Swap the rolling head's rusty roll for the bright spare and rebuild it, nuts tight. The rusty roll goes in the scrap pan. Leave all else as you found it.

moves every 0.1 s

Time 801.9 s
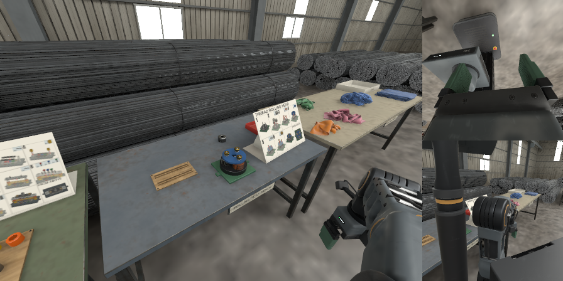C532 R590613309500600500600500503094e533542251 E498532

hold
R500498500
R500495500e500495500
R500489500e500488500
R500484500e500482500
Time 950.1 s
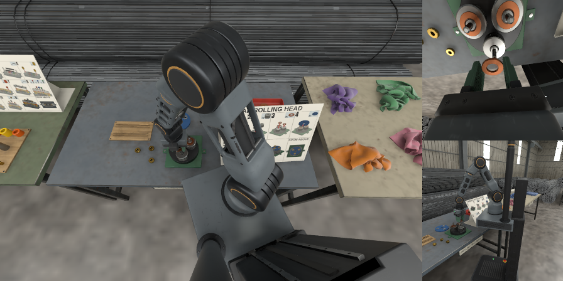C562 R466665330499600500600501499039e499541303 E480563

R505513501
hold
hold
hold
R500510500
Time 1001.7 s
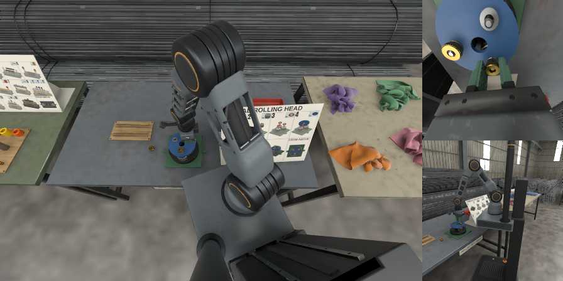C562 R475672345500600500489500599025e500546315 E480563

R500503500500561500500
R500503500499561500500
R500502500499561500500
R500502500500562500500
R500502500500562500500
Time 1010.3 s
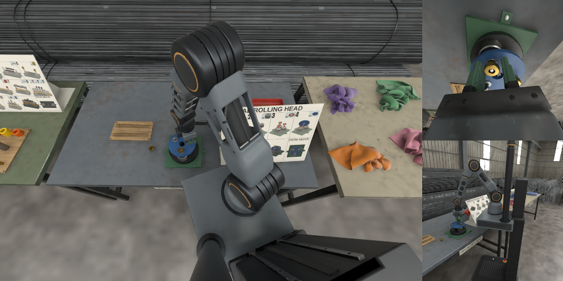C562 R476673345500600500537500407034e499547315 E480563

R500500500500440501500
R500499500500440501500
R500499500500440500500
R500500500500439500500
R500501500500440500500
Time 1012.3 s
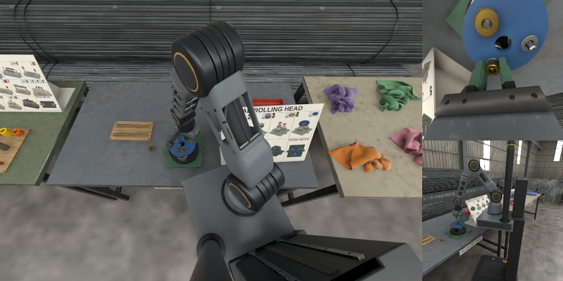C562 R476673345500600500409500542026e499547315 E480563

hold
R501500499500505500500
R501500499500525500500
R501500499500547500500
R501500499500559500500
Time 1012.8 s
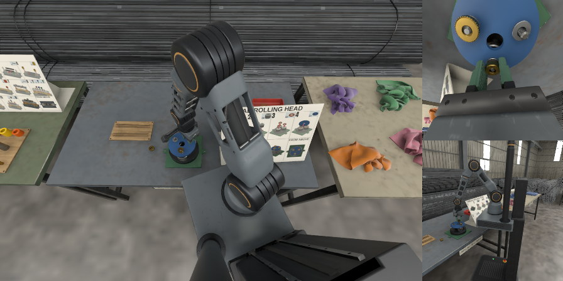C562 R476673345500600500437500578026e499547315 E480563

R501500499500561500500
R501500499500562500500
R501500499500562500500
R501500499500562500500
R501500499500562499500
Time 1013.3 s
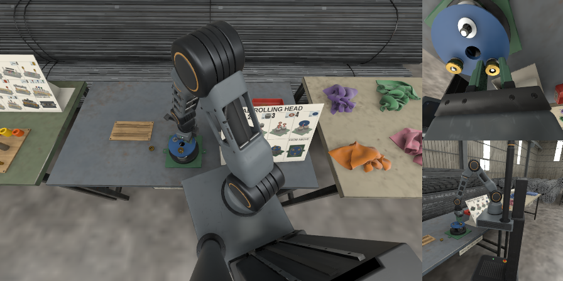C562 R476673345500600500543500590026e499547315 E480563

R501500499500562499500
R501500499500561500500
R501500499500562500500
R501500499500561499500
R501500499500561499500
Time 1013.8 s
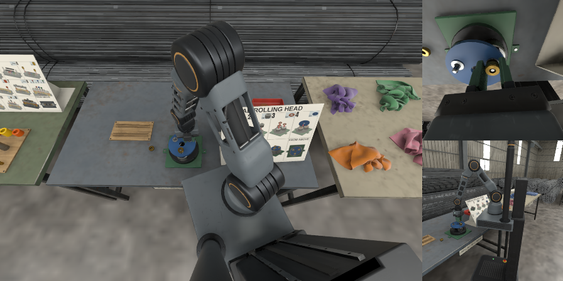C562 R475673345500600500600500501026e499547315 E480563

R501500499500561499500
R501500499500561500500
R501500499500561500500
R501500499499562499500
R501500499499562500500
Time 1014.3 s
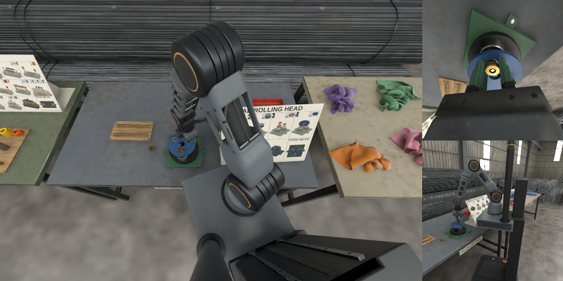C562 R476673345500600500544500410026e499547315 E480563

R501500499500562500500
R501500499500561499500
R501500499500560500500
R501500499500557500510
R501500499499537500508
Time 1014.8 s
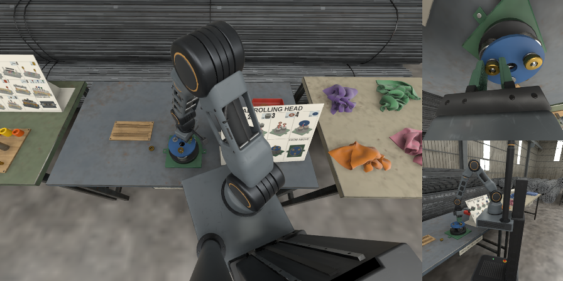C562 R476673345500600500444500417026e499547315 E480563

hold
R500500500500502500500
hold
hold
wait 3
R500500500500475500500
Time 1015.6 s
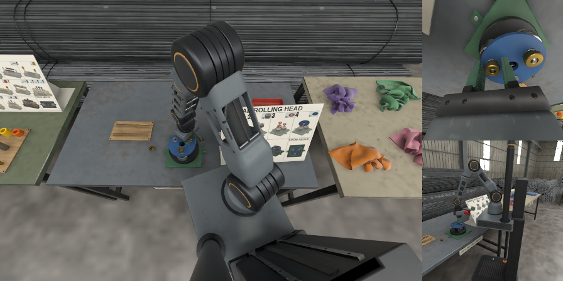C562 R476673345500600500440500420034e499547315 E480563

R500500500500451500500
R500500500500440500500
R500500500500440500500
R500500500500439500500
R500499500500440500500
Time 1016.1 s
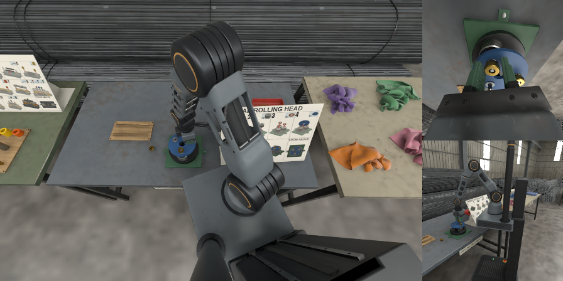C562 R476673345500600500536500407034e499547315 E480563

R500499500500439500500
R500500500500439500500
R500500501500439500500
R500500501499440500500
R500500500499439500500
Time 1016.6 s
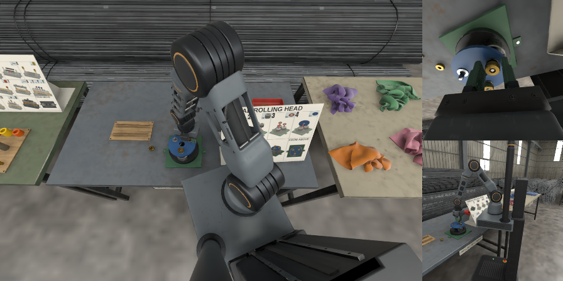C562 R476673345500600500600500492034e499547315 E480563

R500500500500440500500
R500500500500439500500
R500500500500439500500
R500500500500440500500
R500500500500439500500
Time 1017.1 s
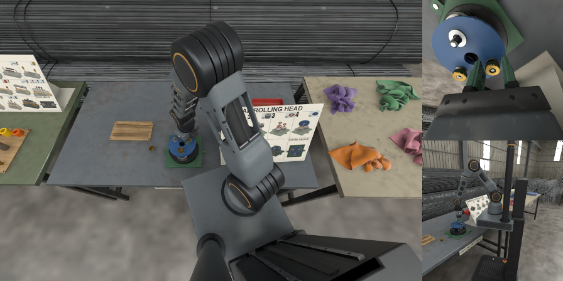C562 R475673345500600500551500586034e499547315 E480563

R500500500499440500500
R500500500499439500500
R500500500500440501500
R500500500500439501500
R500500500500440500500
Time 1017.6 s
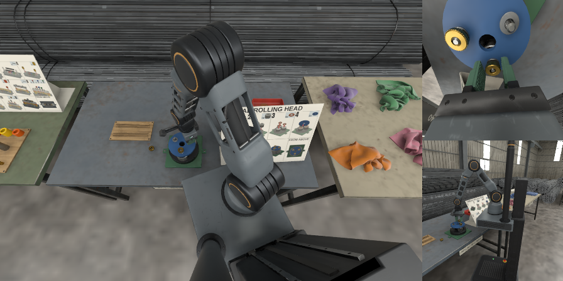C562 R475673345500600500444500583034e499547315 E480563

R500500501500444500466
R500500500500464500500
hold
R500500500500498500500
hold
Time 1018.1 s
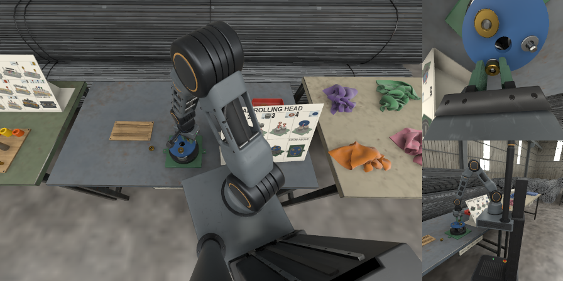C562 R475673345500600500410500543026e499547315 E480563

hold
R500500500500504500500
R500500500500525500500
R500500500500548500500
R500500500500558500500
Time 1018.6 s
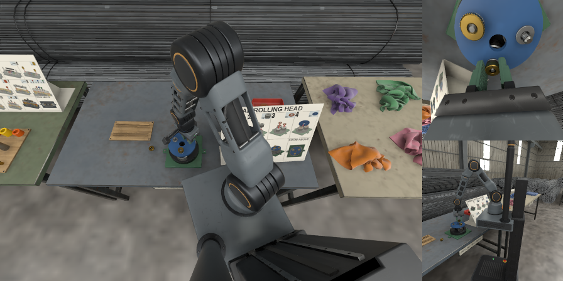C562 R475673345500600500430500571025e499547315 E480563

R501500500500561500500
R501500500500561500500
R501500500500560499500
R501500500500560499500
R501500500500560499500
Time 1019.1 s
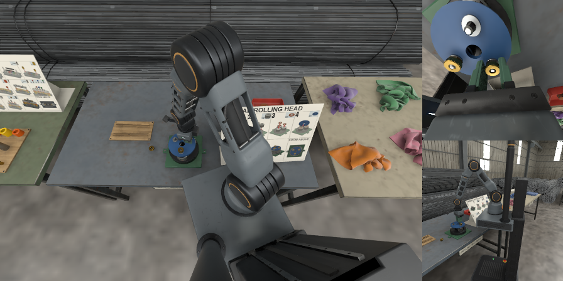C562 R475673345500600500534500594025e499547316 E480563

R501500500500560500500
R501500500500560500500
R500500500500560499500
R500500500500560499500
R500500500500561499500
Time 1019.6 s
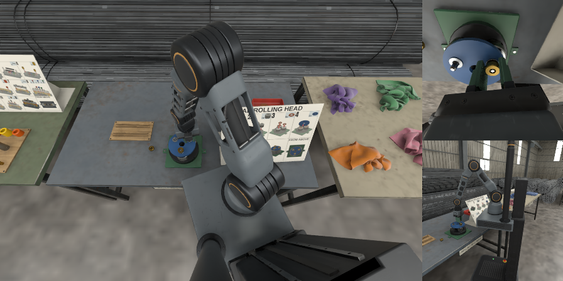C562 R475673345500600500599500511025e499547316 E480563

R500500500501561499500
R500500500501560499500
R500500500500560500500
R500500500500560500500
R500500500500561500500
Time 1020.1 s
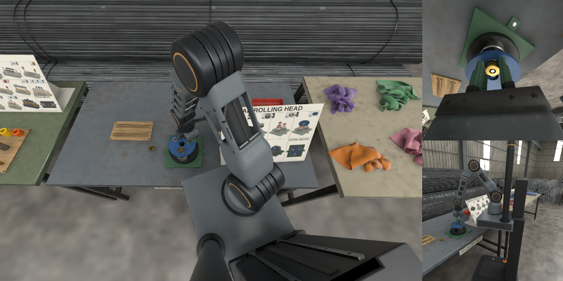C562 R476673345500600500554500416025e499547316 E480563

R500500500500561500500
R500500500500561500500
R500500500500560500500
R500500500500556500510
R500500500500536500509
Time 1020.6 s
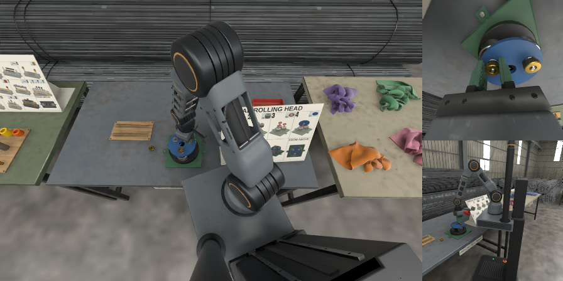C562 R476673345500600500449500414025e499547316 E480563

R500500500500514500500
hold
hold
hold
hold
hold
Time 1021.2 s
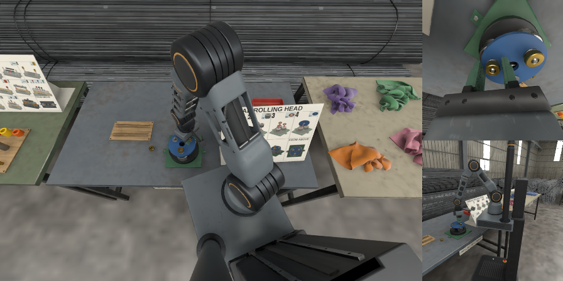C562 R475673345500600500439500421034e499547316 E480563

R500499500500475500500
R500499500500450500500
R500500500500439500500
R500500500500439500500
R500500500500439500500
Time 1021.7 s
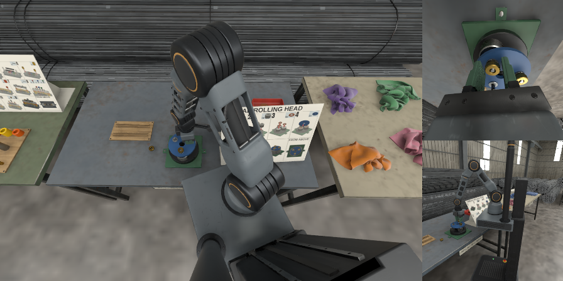C562 R475673345500600500526500404034e499547315 E480563

R500500500500440500500
R500500500499440500500
R500500500499440500500
R500500500500439500500
R500500500500439500500
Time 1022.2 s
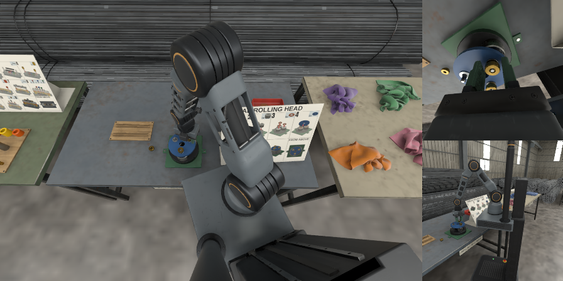C562 R475673345500600500598500481034e499547316 E480563

R500500500500439500500
R500500501500439500500
R500500500500439500500
R500500500499440500500
R500500500499439500500
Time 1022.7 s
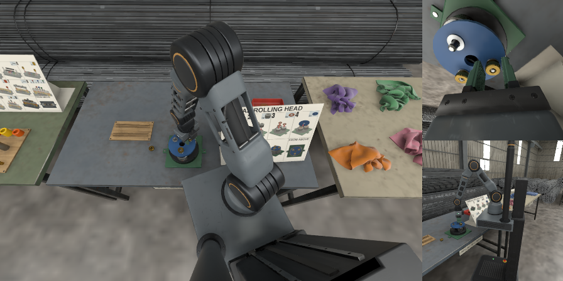C562 R475673345501600500560500580034e499547316 E480563

R501500500500440501500
R500500500500439501500
R500500500500439500500
R500500500500440500500
R500500500500440500500
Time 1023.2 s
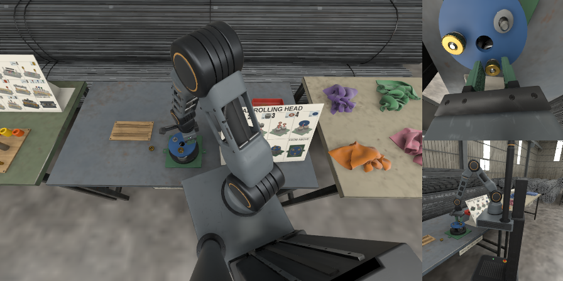C562 R475673345500600500454500589034e499547316 E480563

R500500500500439500500
R500500500500440500500
R500500500500440500500
R500499500500439500500
R500499500500439500500
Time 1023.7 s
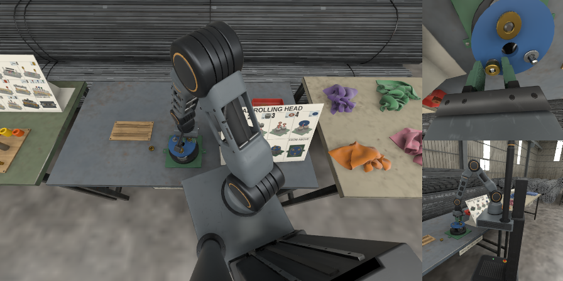C562 R475673345500600500400500497034e499547316 E480563

R500500500500444500466
R500500500500465500500
R500500500500487500500
hold
hold
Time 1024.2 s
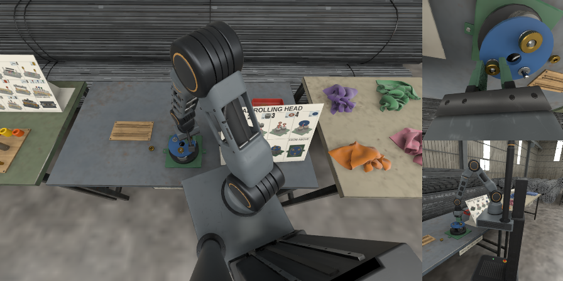C562 R475673345501600500410501456026e499547315 E480563

R500500500
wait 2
R500500500500525500500
R500500500500550500500
R500500500500560500500
R500500500500560500500
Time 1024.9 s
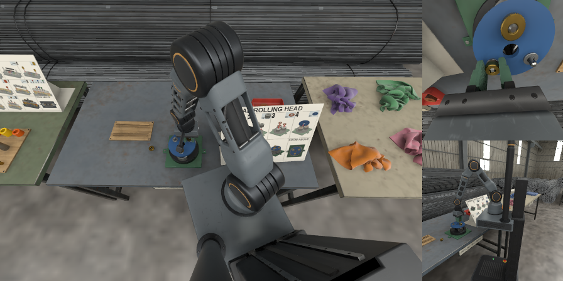C562 R475673345500600500401500512026e499547316 E480563

R500500500500560500500
R500500500500560500500
R500500500500561500500
R500500500500560500500
R500500500500560500500
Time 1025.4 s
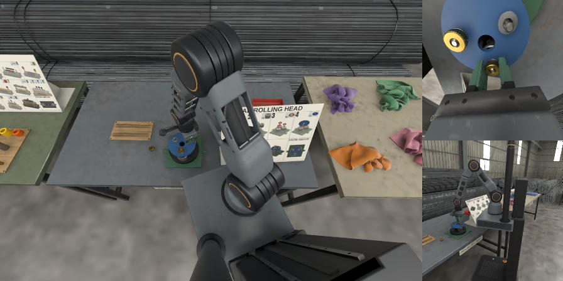C562 R475673345500600500457500590026e499547316 E480563

R500500500500561499500
R501500500500561499500
R501500500500561500500
R500500500500560500500
R500500500500560499500
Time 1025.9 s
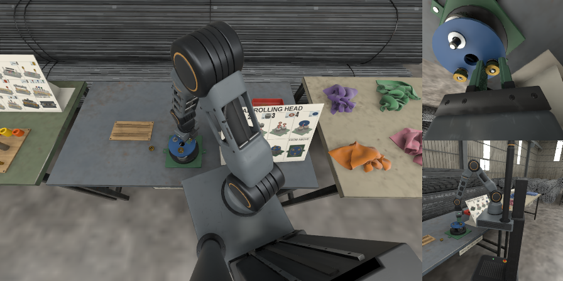C562 R475673345500600500571500571026e499547316 E480563

R500500500500560499500
R500500500500561499500
R500500500501560499500
R500500500501561499500
R500500500500560499500
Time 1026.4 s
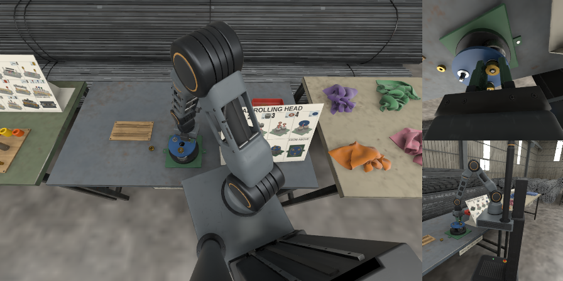C562 R475673345500600500594500467026e499547316 E480563

R500500500500560500500
R500500500500561500500
R500500500500561500500
R500500500500561499500
R500500500500561499500
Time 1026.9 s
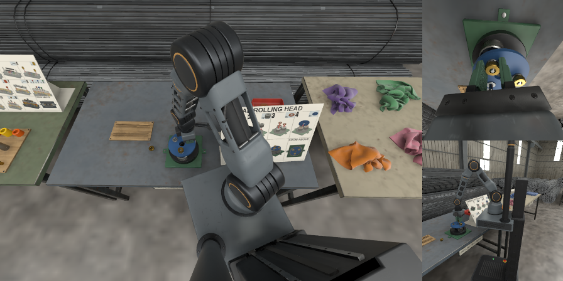C562 R475673345500600500524500403026e499547316 E480563

R500500500500562500500
R500500500500558500514
R500500500500538500500
hold
R500500500500503500500
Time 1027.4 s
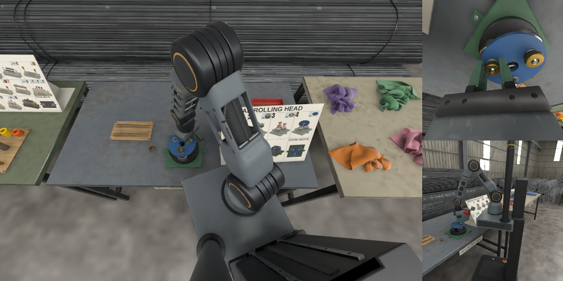C562 R475673345500600500441500420027e499547316 E480563

hold
hold
hold
hold
R500488500
R498476500500496500500
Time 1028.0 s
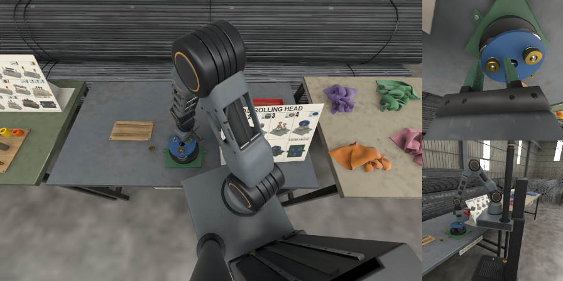C562 R475670345500600500440500420040e500546315 E480563

R489470499500480500500
R479473499500462500500
R472481499500450500500
R470491499500445500500
R469500499500444500500
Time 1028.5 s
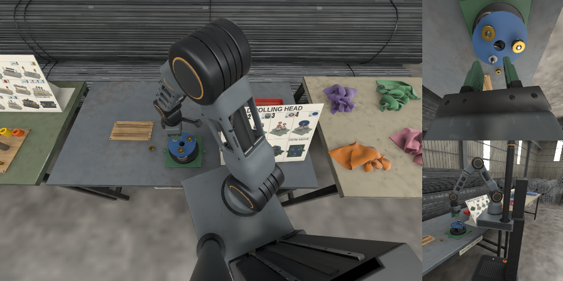C562 R463660345500600500515500401040e500543308 E480563

R468504499500443500500
R469507499499443500500
R469509499499443500500
R469512499500443501500
R469514499500442501500
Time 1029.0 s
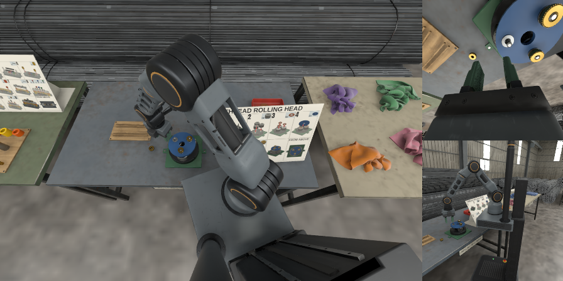C562 R446665344500600500594500465040e490549310 E480563

R469517499499443501500
R469520499499444500500
R469525499500443500500
R470530499500444501500
R472538499500449501500
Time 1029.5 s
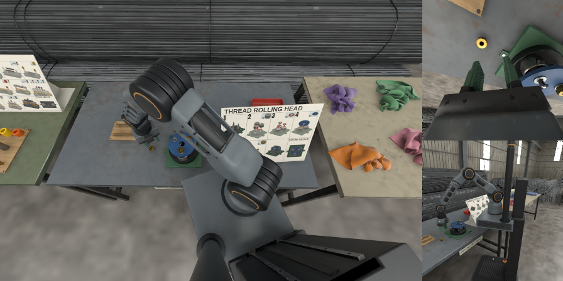C562 R429678344501600500577500563040e477562313 E480563

R477542499500458501500
R486536499500474501500
R494526500500488501500
R498514501
R500505500500499500500
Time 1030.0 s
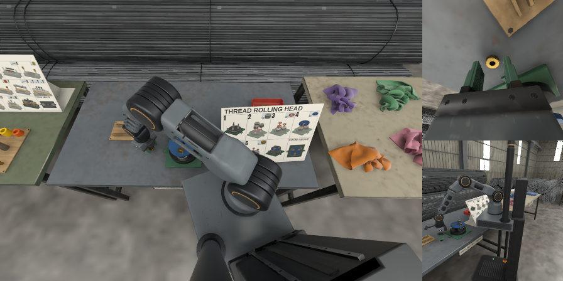C562 R424693343500600500552500585040e469576315 E480563

hold
hold
R500505501
R500510501
R500512500
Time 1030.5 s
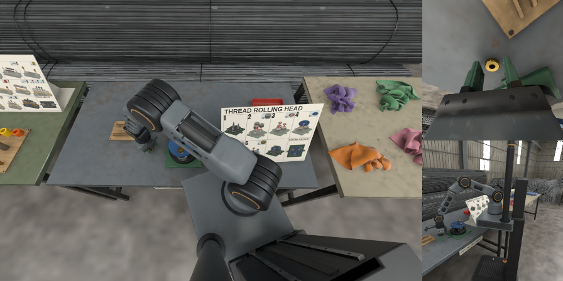C562 R424696343500600500552500586040e468578316 E480563

R500509500500500500460
R500505500
hold
R500500500
hold
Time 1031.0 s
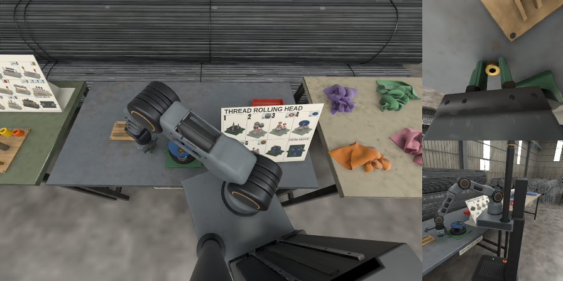C562 R424698343500600500552500586026e467580316 E480563

hold
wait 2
R502484501500496501500
R505468503500489501500
R512457507500472500500
R520455510500455499500
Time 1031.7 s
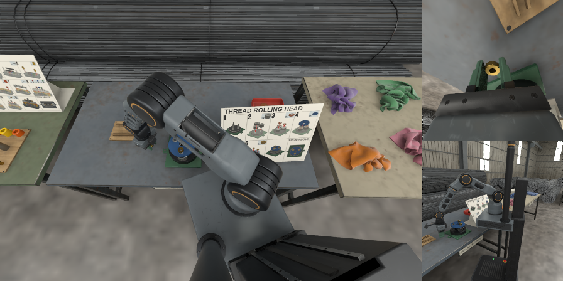C562 R426686345500600500533500594025e472571315 E480563

R524461511500446500500
R526468510500442500500
R525474507500441500500
R525478505500442499500
R526482502500442499500
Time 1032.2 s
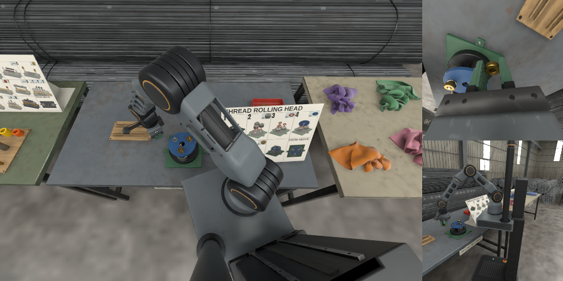C562 R439670349500600500435500576025e484556314 E480563

R526484500500442500500
R525487497500442500500
R525490495500443500500
R525495494500445500500
R523499493500450500500
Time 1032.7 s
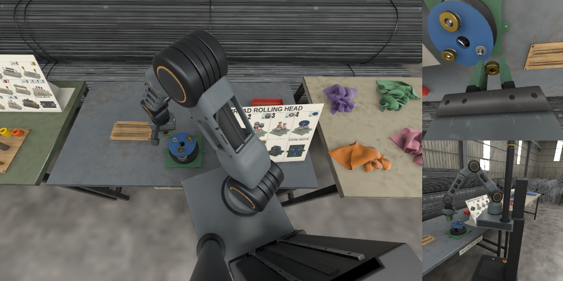C562 R453663347500600500402500482025e493548311 E480563

R516506494500462500500
R510510495500476500500
R505508498500488500500
hold
hold
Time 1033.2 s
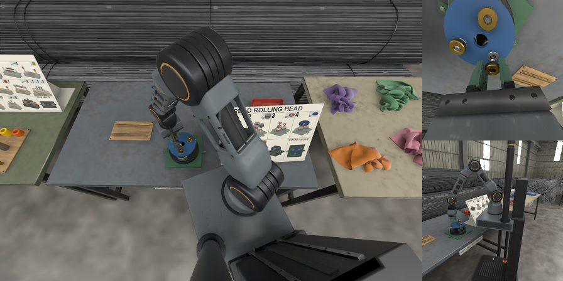C562 R458667345500600500417500444026e494547311 E480563

hold
R500504500
R500508500
R499510500
R499509501
R500508500
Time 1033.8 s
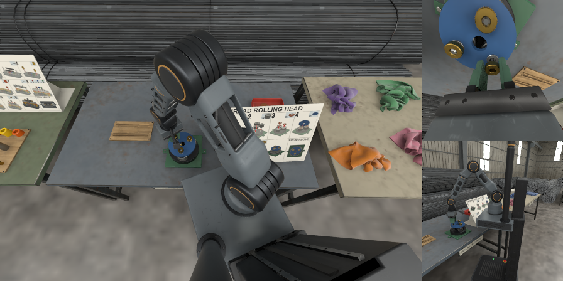C562 R458670345500600500417500444026e492550313 E480563

R501507500
R500505500
R500503500500504500500
R500503500500525500500
R500503500500547500500
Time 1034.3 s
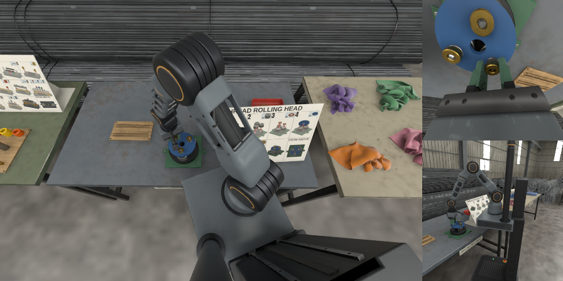C562 R458672346500600500410500457026e491551314 E480563

R501503500500558500500
R501503500500561500500
R501503500500562500500
R501503500500561500500
R501503500500561500500
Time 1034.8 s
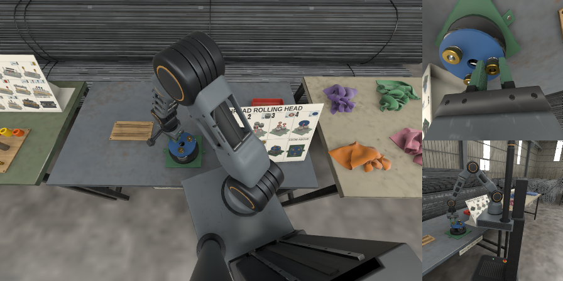C562 R458672346500600500420500560026e491550314 E480563

R501503500500562500500
R501503500500561500500
R501503500500561500500
R501503500500561500500
R501503500500562500500
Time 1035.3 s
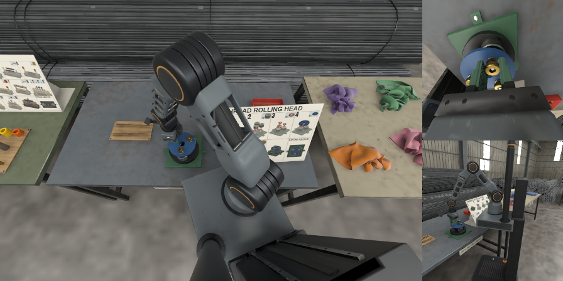C562 R458672345500600500520500598026e491550314 E480563

R500503500500561500500
R500503500500562500500
R500503500500562500500
R500503500500561500500
R500503500500561500500
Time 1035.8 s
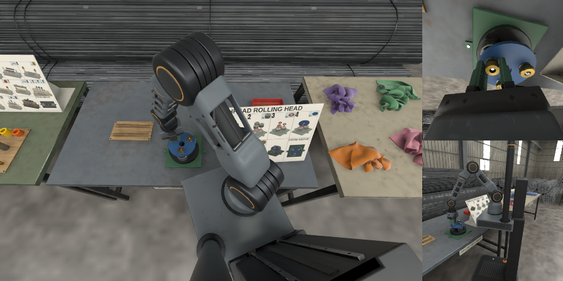C562 R458672345500600500597500525026e491551314 E480563

R500503500500561500500
R500503500500561500500
R500503500500561500500
R500503500500561500500
R500503500500562500500
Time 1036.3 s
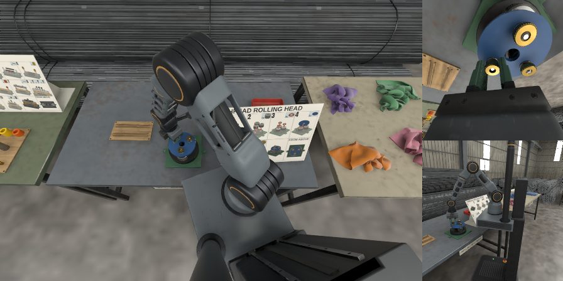C562 R458672345500600500565500424026e491551314 E480563

R500503500500561500500
R500503500500561500500
R500503500500561500500
R500503500500557500510
R500503500500536500509
